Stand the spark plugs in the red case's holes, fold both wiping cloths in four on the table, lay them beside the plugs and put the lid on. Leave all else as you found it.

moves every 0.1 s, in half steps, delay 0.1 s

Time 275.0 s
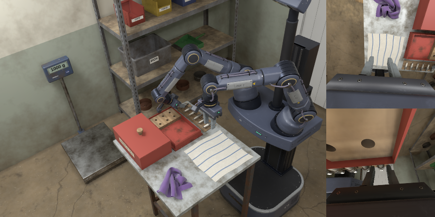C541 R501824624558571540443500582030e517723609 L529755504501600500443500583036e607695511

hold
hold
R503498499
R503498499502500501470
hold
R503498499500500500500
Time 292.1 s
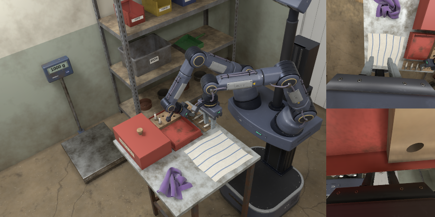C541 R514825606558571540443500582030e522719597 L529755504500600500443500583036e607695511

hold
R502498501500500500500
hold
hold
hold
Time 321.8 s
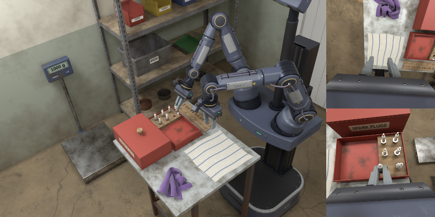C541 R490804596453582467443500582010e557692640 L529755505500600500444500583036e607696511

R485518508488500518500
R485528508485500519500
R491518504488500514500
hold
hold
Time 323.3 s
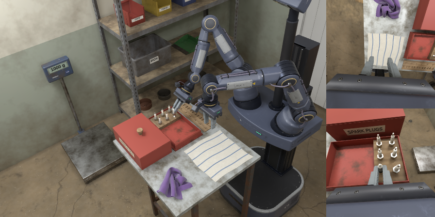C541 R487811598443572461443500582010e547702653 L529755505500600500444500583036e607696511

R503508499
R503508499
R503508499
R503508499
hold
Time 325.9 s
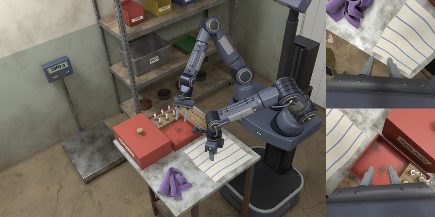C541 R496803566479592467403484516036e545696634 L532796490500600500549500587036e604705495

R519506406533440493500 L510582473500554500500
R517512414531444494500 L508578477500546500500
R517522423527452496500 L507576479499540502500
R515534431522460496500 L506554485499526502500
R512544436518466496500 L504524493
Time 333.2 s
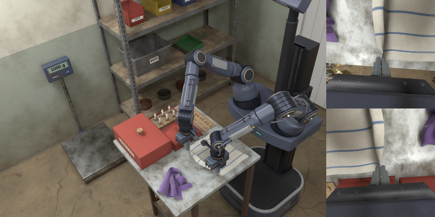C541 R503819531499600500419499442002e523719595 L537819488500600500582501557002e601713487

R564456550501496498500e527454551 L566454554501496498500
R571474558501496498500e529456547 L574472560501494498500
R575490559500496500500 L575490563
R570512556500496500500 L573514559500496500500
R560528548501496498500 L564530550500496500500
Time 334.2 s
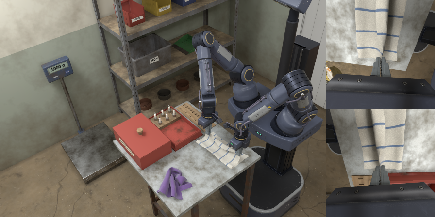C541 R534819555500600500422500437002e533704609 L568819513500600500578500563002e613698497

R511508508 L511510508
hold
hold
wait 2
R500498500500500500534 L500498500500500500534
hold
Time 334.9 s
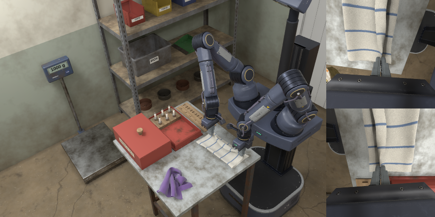C541 R538823557500600500423500436002e533704607 L572823516500600500577500563002e611699499

L502500501
hold
hold
hold
hold
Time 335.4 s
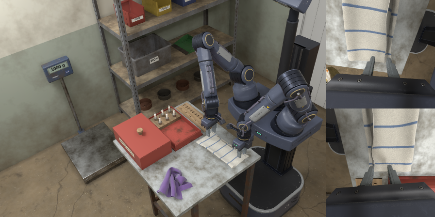C541 R537823557500600500423500436036e533704607 L572823515500600500577500563036e611699499

hold
R502494501500502500500 L502492501
R500472500500516500500 L501456498
R498452499498534499500 L498420490
R498454499498550499500 L490418460500504500500
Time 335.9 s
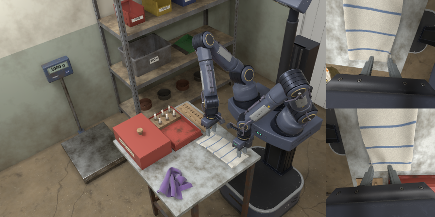C541 R537820557500600500418500443036e536701610 L572818515500600500577500563036e618695499

R496474500499560497500 L481442431500508500500
R494486499502564496500 L475468407500510500500
R494490499502566496500 L471480398500510500500
R496490498499564497500 L472488396500510500500
R496492498499564497500 L472488399500512500500
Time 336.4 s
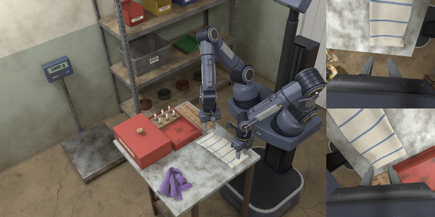C541 R536814557502600500401502489036e539699611 L566806497500600500581500558036e625696493

R496494500499564497500 L473488397500512500500
R494498499499564497500 L472488396498512499500
R494500499499564497500 L471488398497512501500
R494506499501564498500 L471488398499512502500
R494524499501562498500 L473490399499510502500
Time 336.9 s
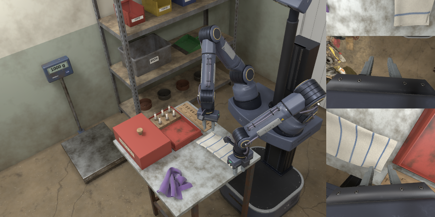C541 R534813556504600497411505546036e542697610 L558803470500600500587500549036e623703484

R494538499499560497500e487514470 L473490406498510499500
R496530500498540499500e486512479 L483492439
R499510502500514500500
L502498501499500502500
hold
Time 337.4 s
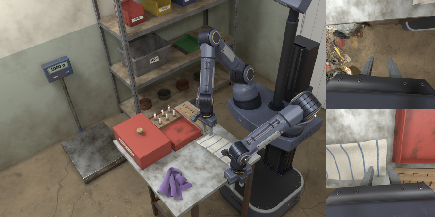C541 R533819556504600496437506577036e541698605 L553802451501600500590499543036e619710478

hold
L501498503
hold
hold
L500498504
hold
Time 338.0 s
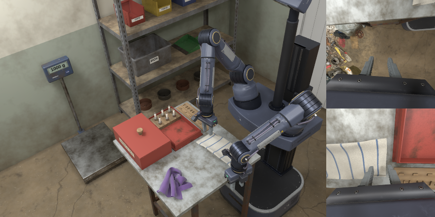C541 R533819556504600496436506577036e541698605 L552802452500600500590500543036e619710478

hold
hold
R497526501
R495550502497500501500
R495552502
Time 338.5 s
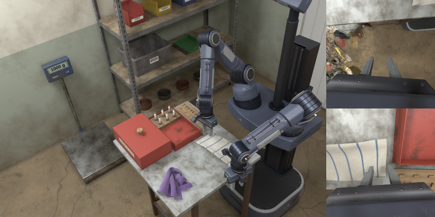C541 R532824556504600495436506577036e538701602 L552802452500600500590500543036e619710478

R498536504
R501518503
hold
hold
hold
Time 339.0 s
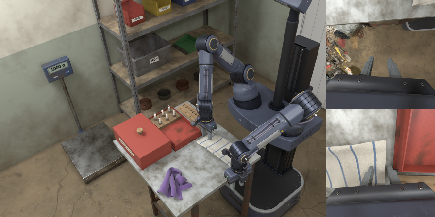C541 R531829556503600495436506577036e537703599 L552802452500600500590500543036e619710478

R502504501501500498464
hold
R502504501498500499500
R504504500
hold
L502498501
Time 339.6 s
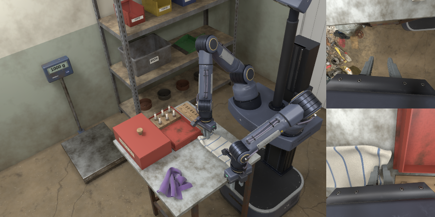C541 R532829556504600495436506577006e536703599 L552802452500600500590500543036e619710478

hold
hold
R509472491
R520440479502500501500
R531422464
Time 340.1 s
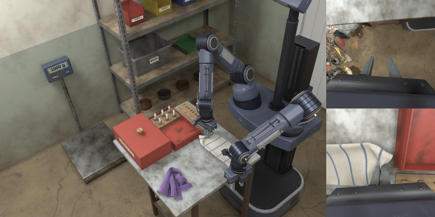C541 R533823554503600495437506577003e540700601 L552802452500600500590500543036e619710478

R539428457502500501500
R547440446502502501500
R554454438504502502500
R557472431
R559492427504500502500
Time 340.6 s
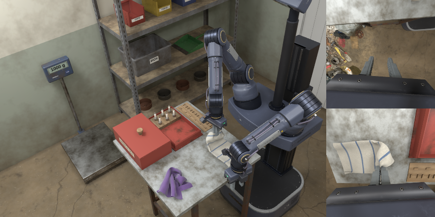C541 R546809538502600497437503578003e548696596 L552801452500600500590500543036e619710478

R555514436
R549530442501502503500
R543542450501502503500
R536548458
R534552462
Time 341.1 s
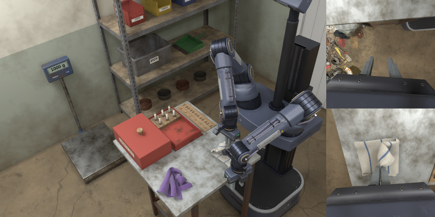C541 R557817523500600500438500578003e553702577 L552802452500600500590500543036e619710478

R531548464500500500500
R521530477
hold
hold
hold
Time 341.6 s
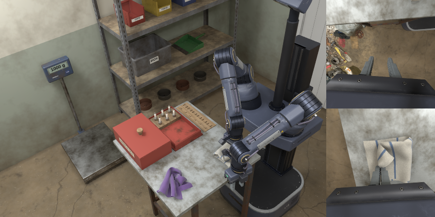C541 R562824518500600500438500578003e555706569 L553802452500600500590500543036e619710478

R499500502 L501498503
hold
R501500503500500500533
R501498503
hold
hold
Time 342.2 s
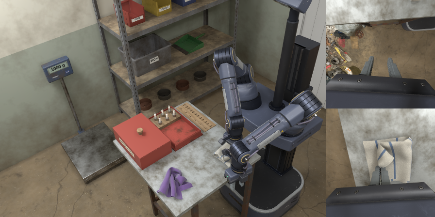C541 R562824518500600500438500578003e555706569 L553802452500600500590500543036e619710478

hold
hold
hold
hold
R495478497500506500500
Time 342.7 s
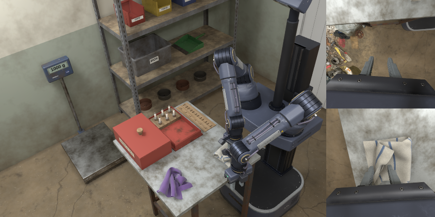C541 R562824518500600500438500578036e555706569 L553802452500600500590500543036e619710478

R482438488498518499500e490482531
R461426472497534496500
R437450457496552491500
R422478447497564489500
R418486442497570489500
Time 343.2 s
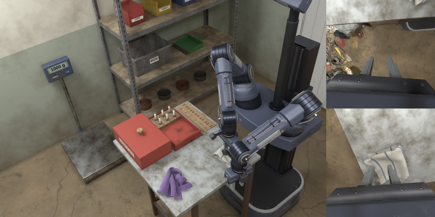C541 R552812511504600497463504593036e552704574 L553801452500600500590500543036e619710478

R420484441497570489500
R422486442495568488500
R420486441494566490500
R416486441494568490500
R421488444496566491500
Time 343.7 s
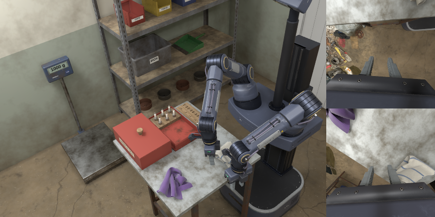C541 R530809495510599490526507596036e546713568 L553802452500600500590500543036e619710478

R423494445496562491500
R425502446496558491500
R432514452495550493500
R435526456497542494500
R437536457497538496500
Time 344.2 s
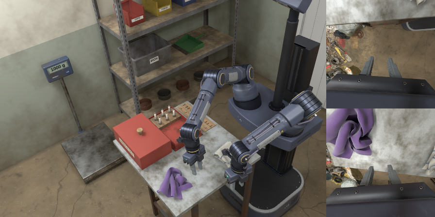C541 R510810481511598481571506570036e541728559 L553802452500600500590500543036e619710478

R453532468497528496500
R481514485
hold
R501496503
hold
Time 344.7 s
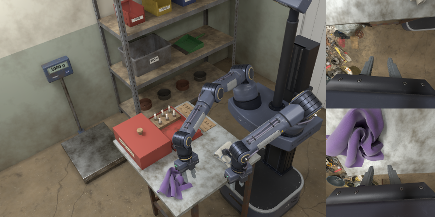C541 R502815475510597478582504558036e538745553 L553801452500600500590500543036e619710478

hold
hold
R503498504
R503498506
hold
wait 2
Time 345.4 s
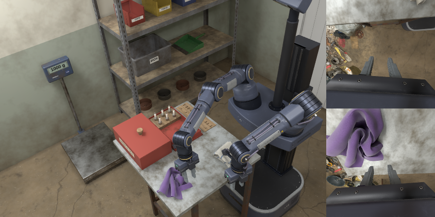C541 R502815476510597478581505558036e538744554 L553802452500600500590500543036e619710478

R500526504501500503500
R500554504504502505500
R502558505504502505500
R500542504
R502530505
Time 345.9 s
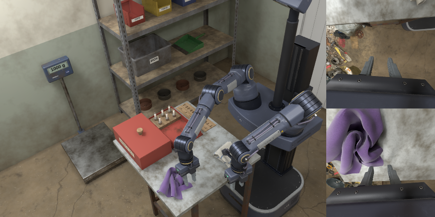C541 R502824476508598480582505557036e539748552 L553802452500600500590500543036e619710478

R502526505
R501514503
hold
hold
hold
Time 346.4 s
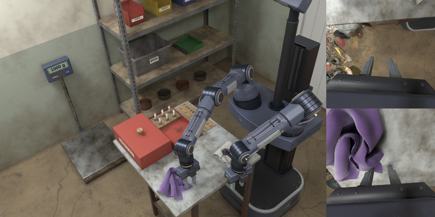C541 R502828476507598480582505557036e538750552 L553801452500600500590500543036e619710478

R501506503500500500464
hold
hold
hold
R499504502499500502500
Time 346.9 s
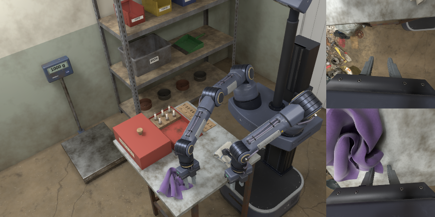C541 R502828476507598480582505557025e538751552 L553802452500600500590500543036e619710478

hold
hold
hold
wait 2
R513478518504492500500
R521452532508484502500 L498498504
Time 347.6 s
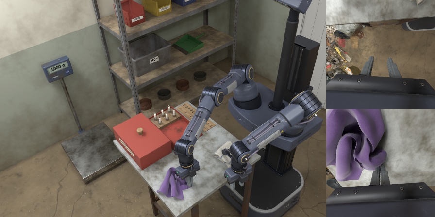C541 R502828476507598480582506557002e538750552 L553802452500600500590500543036e619710478

R524444545509478505500 L484500512500506500500
R522460557509476505500 L465506522500512500500
R520476572506470506500 L442512532500518500500
R523488585508464506500e495428547 L424514541497524501500
R524492590508462506500 L418516547497526501500
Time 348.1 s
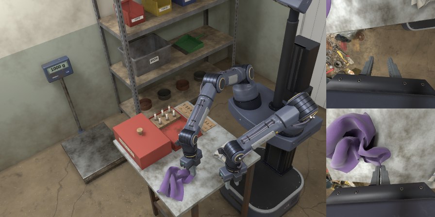C541 R507819488506599488568505573002e540731559 L546803455500600501593500536036e614712478

R523494592508460506500 L415516548500526500500
R523492592508460506500 L416518546500526500500
R523494592508460506500 L416518546499526502500
R523494592508460506500 L415518548499528502500
R520494586508464506500 L423514543500526500500
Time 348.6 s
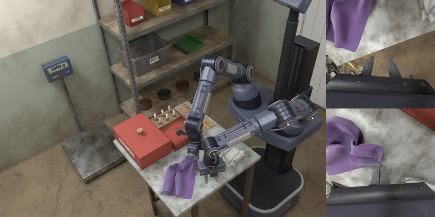C541 R513817511502600496538503592002e541714572 L524808467500600500599500513036e596723482

R514494555507478504500 L454510527500516500500
hold
L500498500
R501500498500500500500
L502498501
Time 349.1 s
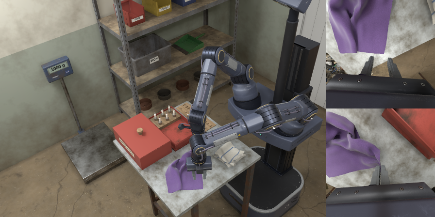C541 R516817523500600500522500598002e542708578 L513810473501600500600499500036e587730486

hold
hold
L503500499
hold
hold
R500498500 L502498501
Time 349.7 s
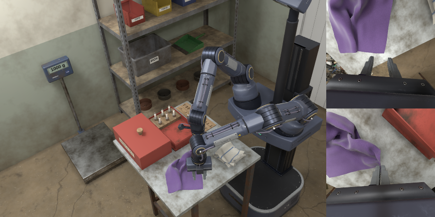C541 R516817523500600500522500597002e542708578 L513810473500600500600500500036e587730486

hold
R502500501
hold
L504512502499502502500
L508538506500506504500
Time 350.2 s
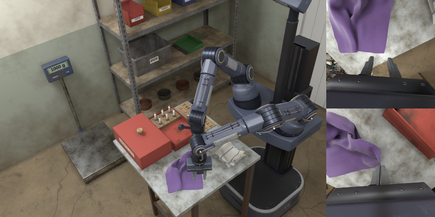C541 R516817523500600500522500597002e542708578 L513811473500600500600500500036e587730486

L511558508500508504500
L510564510501510507500
L507552508500508504500
L506536506501504503500
L503526504499502502500
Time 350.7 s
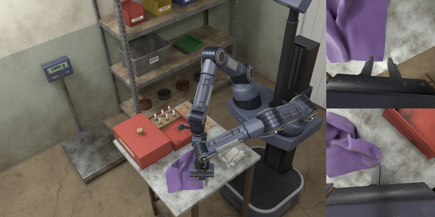C541 R516817523500600500522500597002e542708578 L515825474496600500600504493036e588733483

L501524503
L501518503
L502508501
R502498501
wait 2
L502502501500500500464
hold
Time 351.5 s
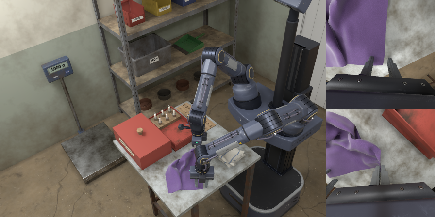C541 R516817523500600500522500597002e542708578 L515829475496600500600504493036e587735483

hold
hold
hold
hold
hold
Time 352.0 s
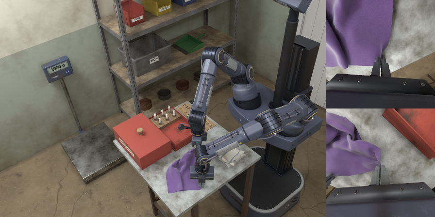C541 R516817523500600500522500597002e542708578 L515829475496600500600504493002e587735482

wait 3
R502470505500482500500 L512454507501486498500
R503442511500466500500 L520406513501474498500
R507424517500460500500 L523376517500468500500
R506424519500458500500 L526382519501468498500e535438514
R506422519500460500500 L530388521502466496500
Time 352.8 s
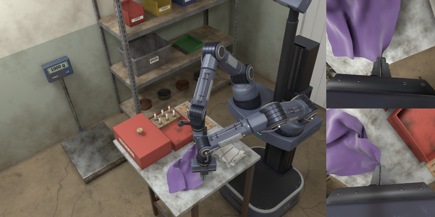C541 R517807524500600500504500600002e543704584 L518814476496600499600504508002e592724485

R507424522500464500500 L536398526502470496500
R506426526502466501500 L543406530501472498500
R506432526502470501500 L546418534501474498500
R506434526501474498500 L547428532502476496500
R506430526501472498500 L547428534502478496500
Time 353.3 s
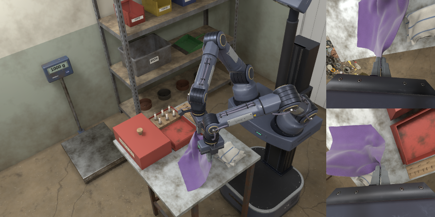C541 R518788530499600500471500596002e547697596 L528788483497600500594503534002e605708490

R507428529500472500500 L549428535501478498500
R507430529500472500500 L549430535499478497500
R507430529500472500500 L549428535501476498500
R506434526500474500500 L546432534501478498500
R504456518502484501500 L531458523501486498500
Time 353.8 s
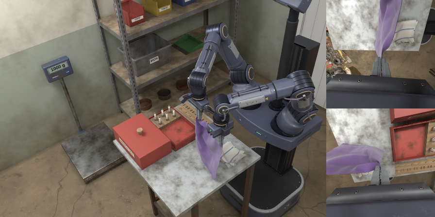C541 R520768538500600500446500584002e552691609 L541767492499600500584501555002e620695497

L511486508
hold
hold
R504498502
hold
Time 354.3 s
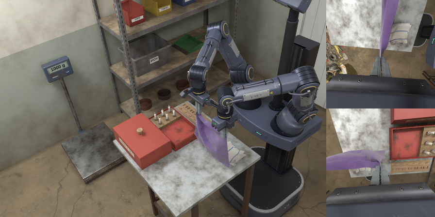C541 R520764539500600501442499582002e552691609 L544764494500600500582500558002e621695498

R504498502 L501498503
L501498503
R504498502
hold
hold
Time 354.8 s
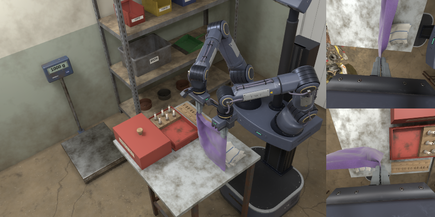C541 R520764539500600501442499582002e552691609 L544764494500600500582500558002e621695498

hold
hold
hold
hold
hold
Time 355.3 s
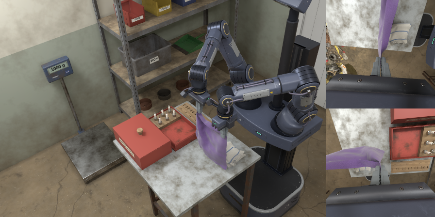C541 R520764539500600501442499582002e552691609 L544764494500600500582500558002e621695498

hold
hold
hold
hold
hold
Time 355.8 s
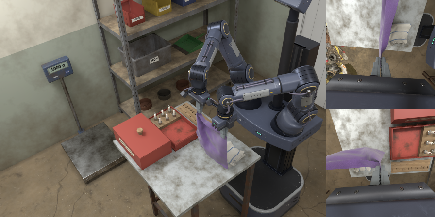C541 R520764539500600501442499582002e552691609 L544764494500600500582500558002e621695498

hold
hold
hold
hold
hold
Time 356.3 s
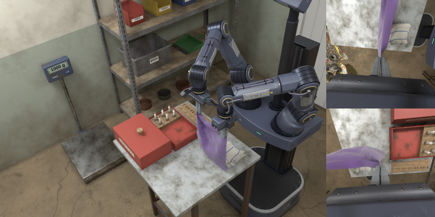C541 R520764539500600501442499582002e552691609 L544764494500600500582500558002e621695498

R500530500 L500528500
R497560496 L496558495
R484572487 L483572486
R471562478 L471564478
R462558473 L463560471
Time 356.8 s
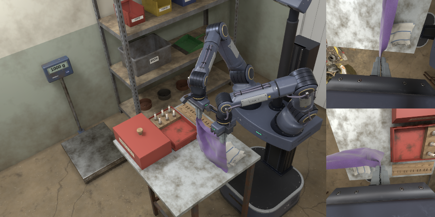C541 R518775537500600501442499582002e548694604 L541775492500600500582500558002e616698495

R459558471 L460558469
R457556470 L458556468
R457556470 L458554468
R457554470 L457554470
R458554468 L459554471
